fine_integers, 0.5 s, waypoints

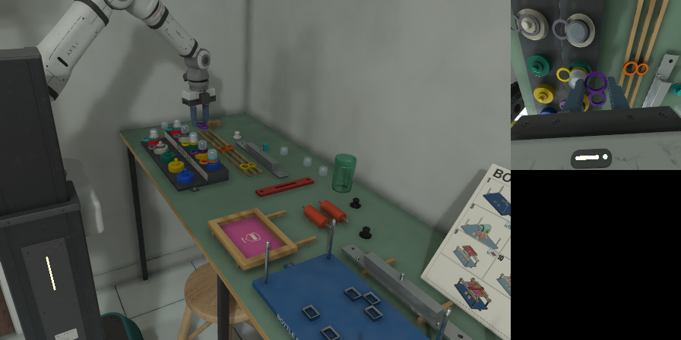R 284 -553 130, 0 -1 -100, 18 -98 1, 35. Base. Camera -986 -26 631, 76 -46 -45, -50 -86 3
28450,-55282,12997,31200,2800,-65,3504,0,0,0

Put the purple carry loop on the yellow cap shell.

23395,-48454,13688,29444,-10892,-40,3103,-5,0,-1
